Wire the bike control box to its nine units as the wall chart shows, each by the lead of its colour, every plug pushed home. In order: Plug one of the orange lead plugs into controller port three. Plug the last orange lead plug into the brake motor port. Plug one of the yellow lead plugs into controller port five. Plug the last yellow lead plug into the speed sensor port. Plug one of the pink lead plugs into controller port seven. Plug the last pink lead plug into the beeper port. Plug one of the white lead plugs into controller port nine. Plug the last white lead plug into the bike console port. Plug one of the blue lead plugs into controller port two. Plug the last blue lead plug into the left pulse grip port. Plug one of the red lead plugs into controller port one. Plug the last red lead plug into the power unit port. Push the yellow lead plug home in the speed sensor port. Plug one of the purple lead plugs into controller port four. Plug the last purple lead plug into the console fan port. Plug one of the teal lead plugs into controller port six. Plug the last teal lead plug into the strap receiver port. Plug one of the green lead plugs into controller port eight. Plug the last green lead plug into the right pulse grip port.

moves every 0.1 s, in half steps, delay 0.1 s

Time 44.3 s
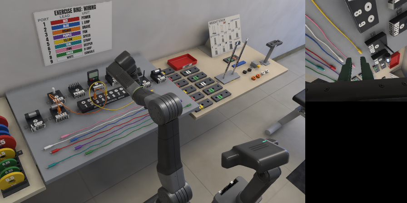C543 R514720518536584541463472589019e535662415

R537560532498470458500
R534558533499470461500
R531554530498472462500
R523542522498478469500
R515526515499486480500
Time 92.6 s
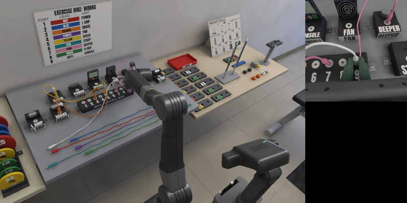C543 R495737532462575553580499559011e542662418

hold
R501508498
R501498498
R501496498
hold
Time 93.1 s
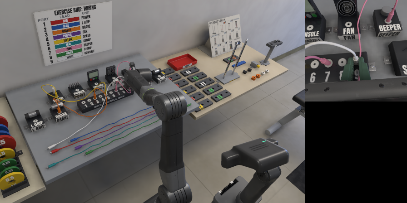C543 R494737533462577552580499559011e542662418

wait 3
R503494499
hold
hold
R503494499502500501510
R503494499502500501508
hold
hold
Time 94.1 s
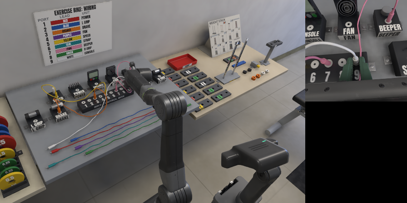C543 R495736533462576552580499560021e542662418

R502496494
R506490490
R514472477496504500500
R524452462489508500500
R534434449482512501500
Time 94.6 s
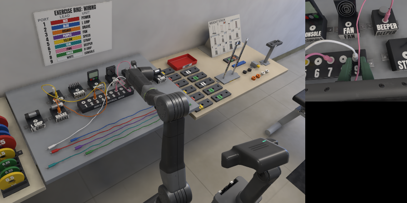C543 R498730528463578550582502557019e545659412

R542422439471518503500
R536420433464524505500
R521430427462526504500
R492454419460526503500
R456480413459526505500
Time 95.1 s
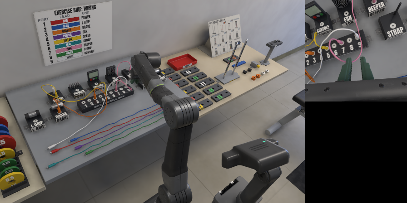C543 R504712509469590530592520534019e550656402

R429502410459526505500
R414512409457526504500
R409516406457528504500
R407516406459528505500
R407514406459526505500
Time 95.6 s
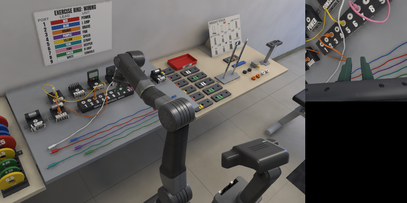C543 R484714487470595505595530503019e546656401

R407514406459526505500
R406514408459526505500
R406512408458526507500
R406512408458526507500
R407512406458526507500
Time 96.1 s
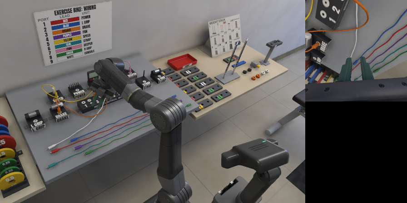C543 R459717461464591478590528467019e538657401

R409516411459526505500
R415522418461526506500
R424534426463526506500
R437548438465522505500
R445558449468520504500
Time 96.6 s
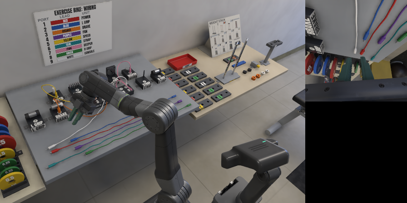C543 R434726438452576456577513437019e530660401

R450560454470520505500
R461552463474518505500
R474536474481512503500
R485522485490508503500
hold
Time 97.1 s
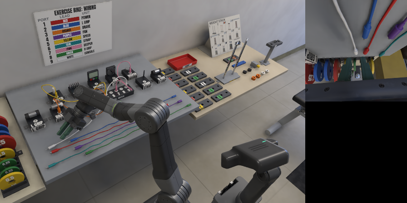C543 R425738429444565449568501426019e525662403

R502500496
R503498499500500500500
hold
R495502496
R486506486500498500500
R475512477
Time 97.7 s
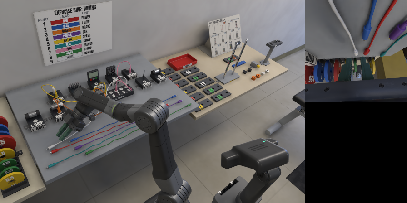C543 R424739428443564449567500426019e523663403

R467518469500498500500
R471522471
R482520480
R491518490
R498512495
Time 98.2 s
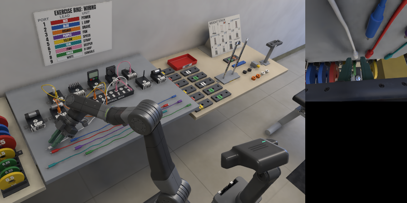C543 R416744422444565448568500427019e518665403

R501508498
hold
R503500499
R503498499500498500481
hold
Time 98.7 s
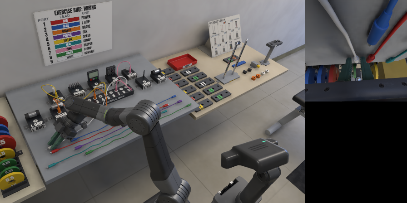C543 R416746421444564448568500427019e517665403

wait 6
R503500499
hold
R504500500
hold
hold
R502494501502500501500
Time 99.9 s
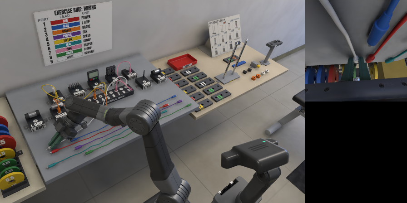C543 R416746421444564448569500427010e517665403

R500486504504498500500
R499470513516490498500
R500460522525484497500
R499454530534478497500
R496454537540474497500
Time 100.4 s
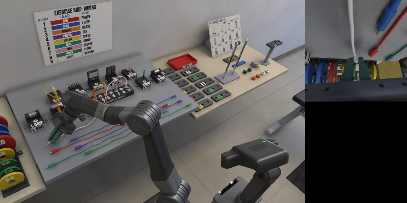C543 R416738426451574454577511437010e517665402

R495452539543472496500
R495452539543472496500
R499450540543472496500
R507448546540472497500
R526442552536476495500
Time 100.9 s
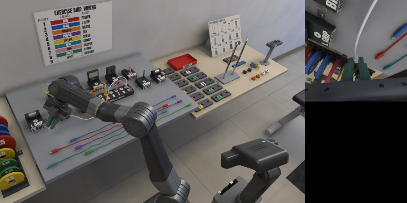C543 R415725438464590476591528468010e514666401

R547436560534478497500
R563430567533478498500
R570434572531480498500
R567446584532480496500
R562462597532480496500
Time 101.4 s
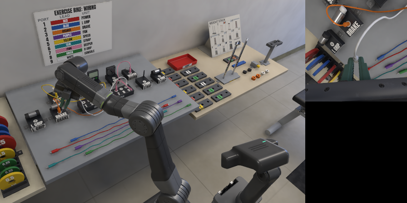C543 R430708458469595499595531497010e521663401

R556476607532480496500
R552486612532480496500
R550490616531480498500
R549490617533478498500
R545496618534478497500
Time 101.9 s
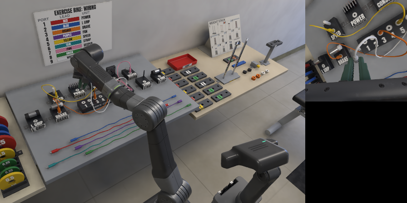C543 R445703490470593521594525525010e523664409

R539506615534480497500
R530522616533480498500
R524532616533480498500
R515544612531480498500
R510554601531480498500
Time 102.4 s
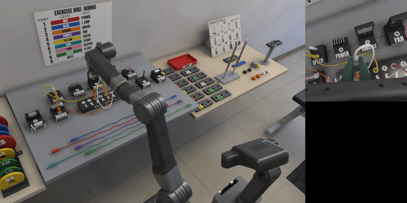C543 R452710522466584542586510549010e523669420

R501570576527484498500
R494582552520488499500
R488578530515492500500
R489566515508496501500
R494540504504498502500
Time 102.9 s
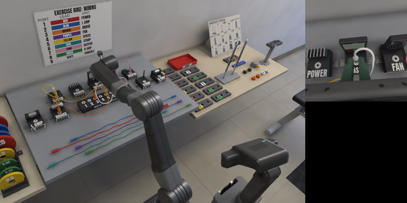C543 R451730536462577552581500559010e520673426

R499520502
R500508500
hold
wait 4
R499498497
hold
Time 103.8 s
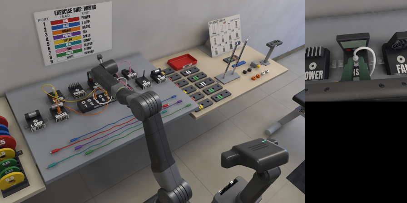C543 R450733536462576552580500559010e520673427

hold
hold
R501502498
R501508498
R501512498
R501512498
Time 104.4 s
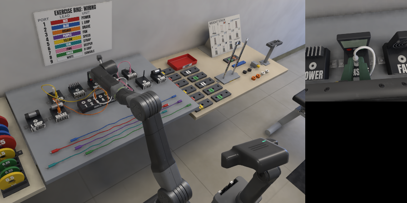C543 R450734536462576552580500559010e519673427

R503510499
R503510499
hold
R501506498
hold
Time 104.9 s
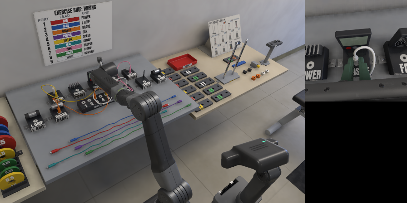C543 R450736536461576552580500559010e519674427

hold
R501510498
R503516499
R503520499
R501524498
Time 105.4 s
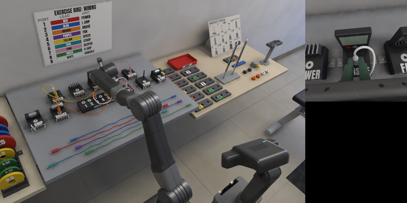C543 R450737536461575553580500559010e519674427

R501524498
hold
R503506499
R503496499
R503494499
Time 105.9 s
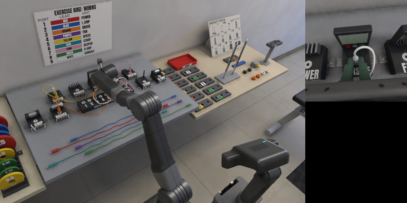C543 R450738536461575553580500559010e519674427

hold
hold
R501494498500500500510
R501494498500500500509
hold
hold
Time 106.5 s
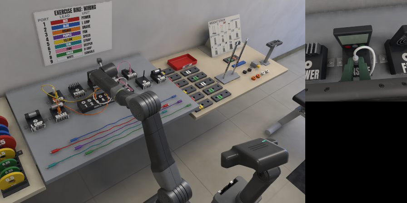C543 R450738536462577552580500559010e519674428

hold
hold
R504496495
R508488490
R513472484497502501500
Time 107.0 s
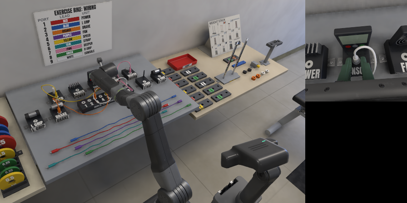C543 R451736535462576552580500559019e520673427

R520456473491508501500
R525440465480514502500
R524428462470522505500
R525426460463526506500
R524426456458528507500
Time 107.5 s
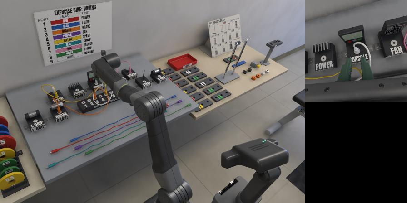C543 R457720526466585540588514544019e524669423

R518442445457530506500
R507470429457530506500
R497494417458528507500
R490512407458528507500
R489520400457530506500
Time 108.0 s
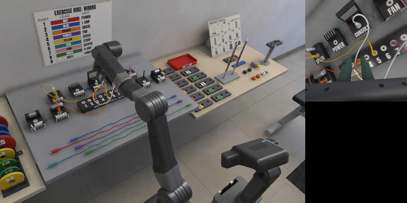C543 R458713506468594513595531509019e525667420

R487522400457530506500
R487520400458528507500
R487520400458528507500
R487520400457530506500
R484520401457530506500
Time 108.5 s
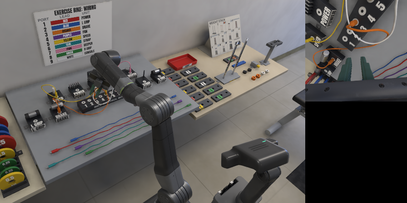C543 R454719479462591486589532469019e530662411

R484520403457528506500
R485522403458528509500
R487532410458530509500
R487544417457530506500
R485552425458528507500
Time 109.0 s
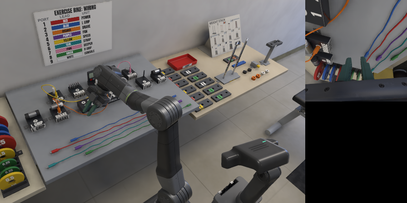C543 R450726456451580465576520438019e535659405

R488552430460528508500
R493544443467524506500
R496532462477516504500
R498518478486508503500
R499506491
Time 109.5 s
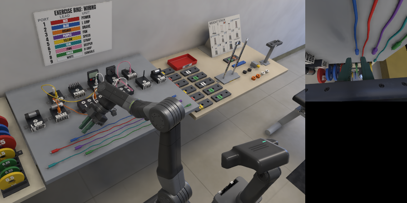C543 R448738441439565455560501420019e537658402

hold
hold
R490504492
R477510482
R465518475
R462522471
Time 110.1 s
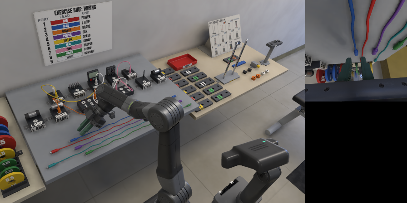C543 R445740439438564454560500420019e536658402

R470522479500502500500
R483520489
R493514495
R498508499
R502504501
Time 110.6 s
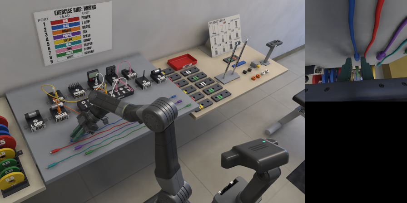C543 R438746434438564455559500419019e531660403

R503502499
hold
hold
R503500499500500500481
hold
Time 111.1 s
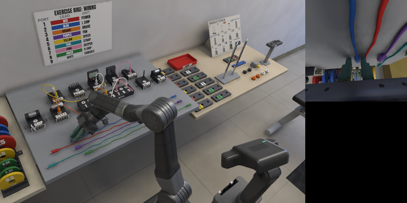C543 R438746434438564455559500419019e531660403

hold
hold
hold
hold
R502492501503498499500
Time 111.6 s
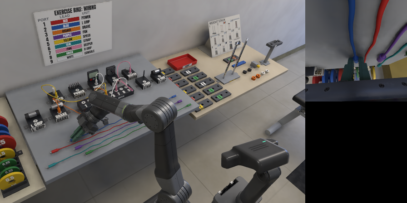C543 R438746434438564455559500419010e531660403

R501484503504496500500
R501472509513490499500
R503462519525482497500
R505456526535476495500
R503454529540472492500
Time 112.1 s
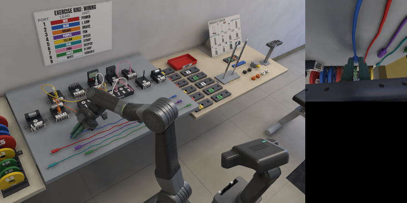C543 R438741437443570457566508425010e532659402

R502454531542472493500
R503454534542472493500
R505452536542470493500
R508454540542470493500
R514456545542470493500
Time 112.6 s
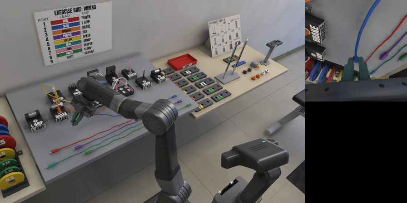C543 R439727447459588477586529457010e531659399

R520456551542470493500
R526456558542470493500
R531456562542472493500
R532456565543472494500
R532456565543470494500
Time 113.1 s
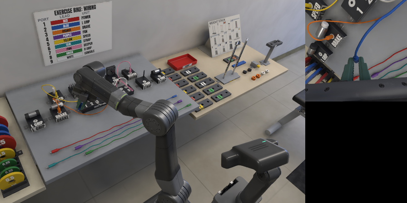C543 R445715463468595503595532496010e533658398

R530458564542470493500
R527466565542472493500
R518494561543472494500
R509526558543470494500
R499556556542470493500
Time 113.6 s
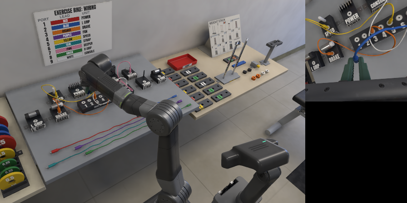C543 R451708480469590529592522531010e535658397

R493574553541472495500
R490576546536476495500
R489566537528480496500
R489550528516488498500
R489536521506496500500
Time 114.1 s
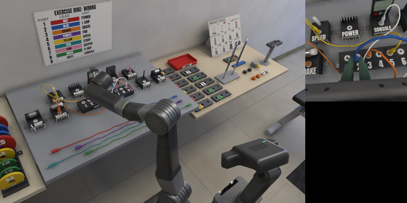C543 R449727494463578551581500559010e532659401

R492522514
R497512507502500501500
hold
hold
hold
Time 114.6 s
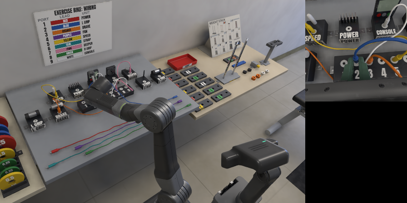C543 R447731497462576552580499559010e530660403

hold
R501504498
R501508498
R501512498
R501514498
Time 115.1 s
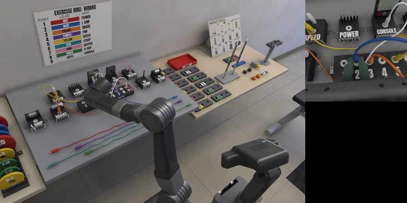C543 R447732497462576552580499559010e529660403

R501512498
R501510498
R501508498
hold
hold
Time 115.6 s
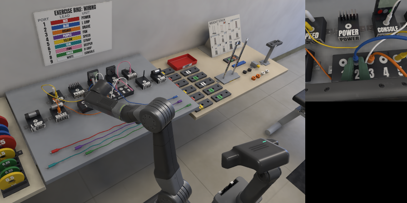C543 R447735497462576553581499559010e529661403

R501502498
R501504498
R501510498
R501516498
R501522498
R501524498
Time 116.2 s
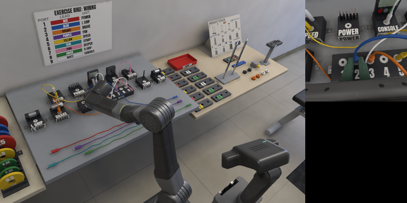C543 R447736497462575553580499559010e529661403

R500524500
hold
R501508498
R501498498
R501496498
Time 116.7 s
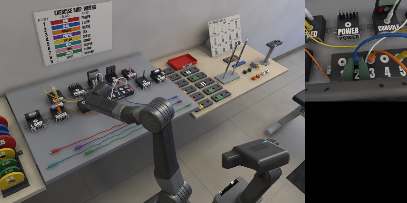C543 R447737497462575553580499559010e528661404

hold
hold
R501496498499500502510
R501496498499500502509
R501496498500500500500
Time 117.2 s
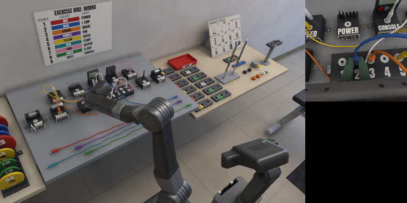C543 R447737497462577552581500559010e528661404

hold
hold
hold
R506494496
R508486490
R517470479500496496500
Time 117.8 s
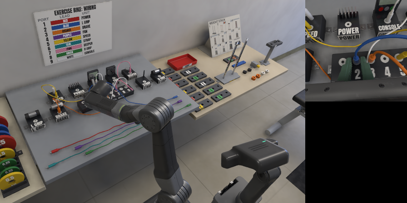C543 R447736497462577552581499559019e529660403

R528450464498492488500
R538432449496486479500
R545420438494476467500
R556420443492472460500
R568432456493470458500
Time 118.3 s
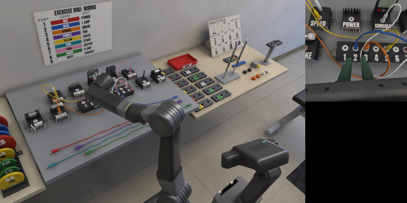C543 R455722486469583546572489568019e538657395

R583458482492470456500
R602490516492470456500
R613510540492470456500
R619518547492470456500
R622522550493470454500
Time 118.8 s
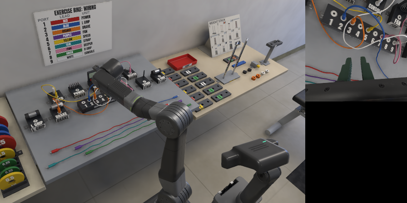C543 R479713485494593535541470586019e543655394

R623522553493470454500
R623520553492470456500
R623518553494470457500
R623518554495470455500
R621518554495470455500
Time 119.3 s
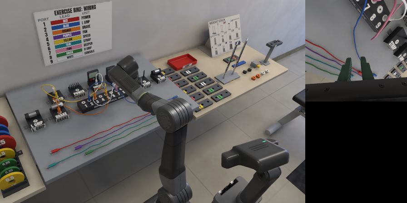C543 R516719500526591531496468595019e544657403

R619520553495470455500
R617522552495470455500
R606530548493470458500
R591542542494472461500
R578550536495476464500
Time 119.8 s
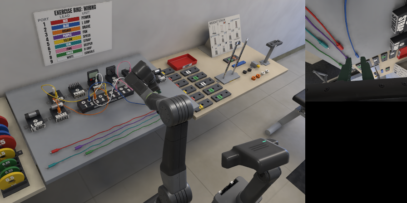C543 R547726515550578537459483590019e546658410

R569554532497478466500
R556550527496480472500
R538536518498486480500
R522520509498492488500
R508508501500496496500
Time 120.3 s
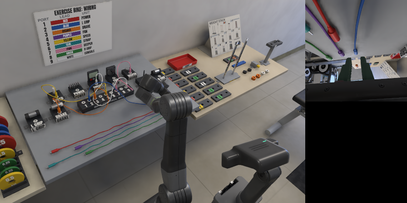C543 R561738522562565544443499582019e547661417

hold
R501498498
hold
R507500503
R518506509
